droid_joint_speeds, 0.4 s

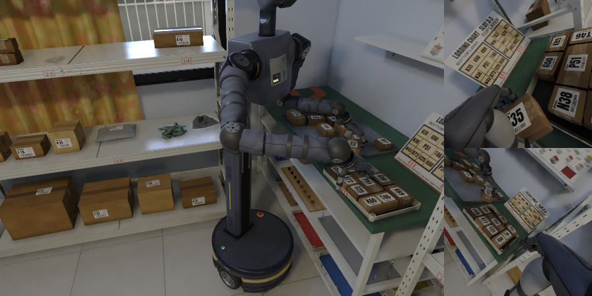R joints 56 49 -60 85 104 -61 -56, 559 -195 296, 3 13 -99, 23 96 14, 96, tips 15 -12 123, 21 106 124, 4 106 125, -13 107 122, -28 104 102. L joints -21 12 8 117 1 -63 23, 386 334 121, 0 0 -100, -93 -38 0, 68, tips 14 -3 124, 21 -86 125, 4 -87 125, -12 -87 122, -27 -86 109. Torso joints 923. Base. Camera 807 -1076 940, -60 61 -52, 73 68 -4

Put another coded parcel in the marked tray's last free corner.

[0.00, 0.00, 0.00, 0.00, 0.00, 0.00, 0.00, 0.00, 0.000, 0.000, 0.000, 0.000, 0.000, 0.000, 0.000, 0.000, 0.000, 0.000, 0.000, 0.000, 0.000, 0.000, 0.000, 0.48, 0.00, -0.38, -0.33, -0.61, -0.42, 0.97, 0.45, 0.000, 0.000, 0.000, 0.000, 0.000, 0.000, 0.000, 0.000, 0.000, 0.000, 0.000, 0.000, 0.000, 0.000, 0.000, -0.001, 0.000, 0.000, 0.000]
